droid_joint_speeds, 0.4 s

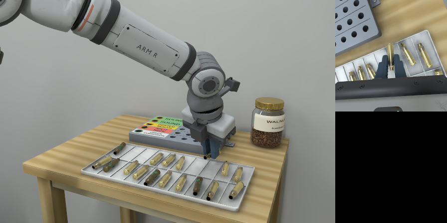R joints 0 13 105 25 45 -36, 607 64 49, 33 30 -90, 37 -91 -17, 12. Torso joints 404. Camera 208 -501 355, 43 86 -29, 89 -45 0

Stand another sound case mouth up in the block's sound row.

[-0.03, 0.20, -0.43, 0.00, 0.47, 0.78, 0.92, 0.000]
